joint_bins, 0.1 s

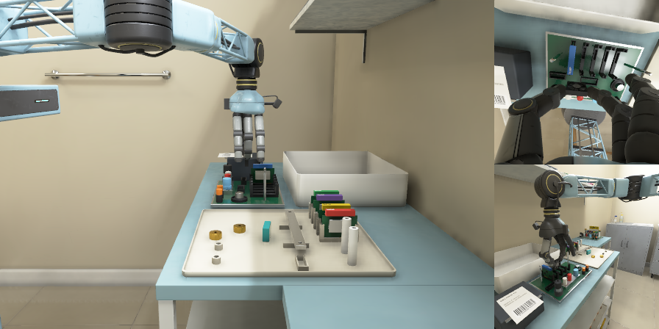R joints 18 87 86 96 91 -87 -24, 690 315 122, 0 -3 -100, 21 -98 3, 35, tips 0 -30 176, 30 95 176, 0 28 178, -30 95 176. Torso joints 597. Camera 830 -856 321, -12 97 -20, 99 12 0

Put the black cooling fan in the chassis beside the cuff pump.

123 128 126 126 128 130 130 33 128 128 128 128 128 128 128 128 128 128 128 128 125
